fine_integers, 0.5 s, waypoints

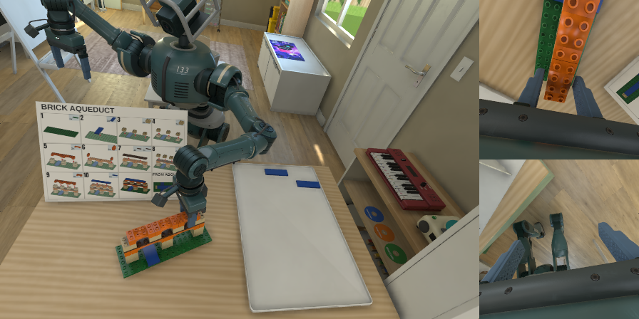R 359 -211 1074, 0 0 -100, 0 -100 0, 110. L 547 375 907, -1 0 -100, -55 -83 1, 43. Base. Camera 923 599 1526, -72 -22 -66, -42 89 17
35907,-21115,107427,31415,-4,-7,11000,54727,37492,90670,30024,-9064,-72,4277,0,0,0

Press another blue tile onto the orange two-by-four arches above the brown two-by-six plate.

35925,-21154,107406,31420,-10,-7,11000,52437,38309,94073,29985,-9121,71,4277,-12,28,-2
